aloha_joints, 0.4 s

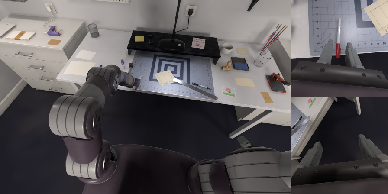R joints 80 -2 48 132 -61 -42 -152, 235 -416 156, 64 -23 -73, -61 -74 -30, 94. L joints 3 24 73 47 -82 -9 -110, 600 179 63, 61 -13 -78, -22 -98 0, 34. Torso joints 662. Camera 11 11 786, 55 9 -83, 17 -99 0
[0.050, 0.413, 1.278, 0.822, -1.429, -0.165, -1.928, 0.36, 1.392, -0.026, 0.832, 2.306, -1.071, -0.735, -2.651, 1.00, 0.662]

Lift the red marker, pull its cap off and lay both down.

[0.052, 0.488, 1.275, 0.772, -1.428, -0.173, -1.937, 0.36, 1.256, -0.053, 0.854, 2.302, -1.038, -0.742, -2.682, 0.94, 0.662]
